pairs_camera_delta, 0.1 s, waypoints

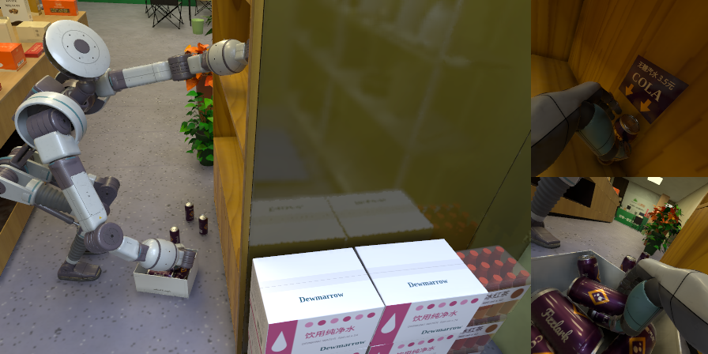R -498 464 2004, -30 67 68, -19 -74 65, 50, tips 21 23 153, 30 93 155, 6 94 154. L 174 -459 1573, 82 54 20, -17 56 -81, 65, tips 21 -17 153, 30 -104 155, 6 -99 154. Base. Camera 1657, 7 -82 -56

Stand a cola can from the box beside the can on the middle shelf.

R: position x=+7 y=-62 z=-44 rotation rx=-0.6 ry=-0.6 rz=+0.3 grip=-14 thumb thumb_x=+3 thumb_y=+30 thumb_z=-7 index index_x=-1 index_y=-20 index_z=-4 middle middle_x=+0 middle_y=-10 middle_z=-2 | L: position x=-63 y=-15 z=-9 rotation rx=-1.8 ry=+2.2 rz=+5.1 grip=-2 thumb thumb_x=+0 thumb_y=+0 thumb_z=+0 index index_x=+0 index_y=+5 index_z=+0 middle middle_x=+0 middle_y=+0 middle_z=+0 | base forward=+0 left=+0 turn_left=+0.0
